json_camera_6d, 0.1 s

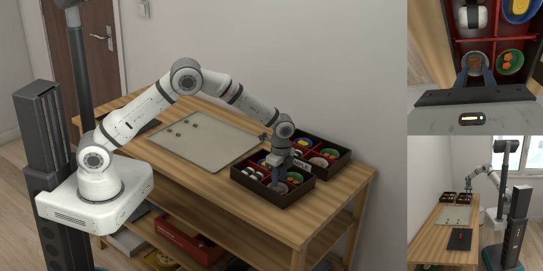R 269 161 1674, 2 87 50, 70 -37 61, 35. Base. Camera 1073, 0 -86 -52
{"arm": {"position": [0.269, 0.161, 1.674], "rotation": [-0.714, -0.340, 0.613, 0.700, -0.366, 0.613], "gripper": 0.035}, "base": [0.000, 0.000, 0.000]}

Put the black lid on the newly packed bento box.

{"arm": {"position": [0.248, 0.131, 1.677], "rotation": [-0.714, -0.341, 0.612, 0.700, -0.365, 0.613], "gripper": 0.028}, "base": [0.000, 0.000, 0.000]}
